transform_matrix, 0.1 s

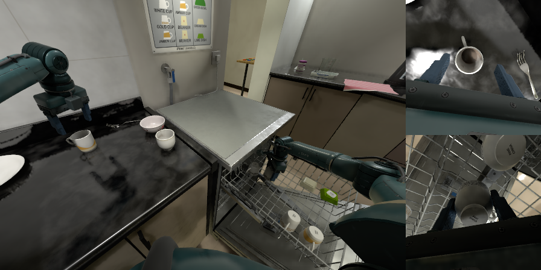R 469 -484 622, -1 0 -100, 96 -29 -1, 62. L 613 315 972, 12 23 -97, 87 -49 -1, 83. Base. Head -14 37. Camera 114 -21 1225, 78 -19 -60, -24 -97 0
right matrix: 0.292 0.957 -0.010 0.469 0.957 -0.292 -0.003 -0.484 -0.006 -0.008 -1.000 0.622; gripper: 0.062
left matrix: 0.472 0.874 0.117 0.613 0.844 -0.486 0.227 0.315 0.255 -0.009 -0.967 0.972; gripper: 0.083
base: 0.000 0.000 0.000
head: -0.245 0.645

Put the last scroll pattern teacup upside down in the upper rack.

right matrix: 0.292 0.957 -0.010 0.470 0.957 -0.292 -0.003 -0.484 -0.006 -0.008 -1.000 0.618; gripper: 0.056
left matrix: 0.472 0.874 0.117 0.611 0.844 -0.486 0.227 0.314 0.255 -0.008 -0.967 0.967
head: -0.242 0.645
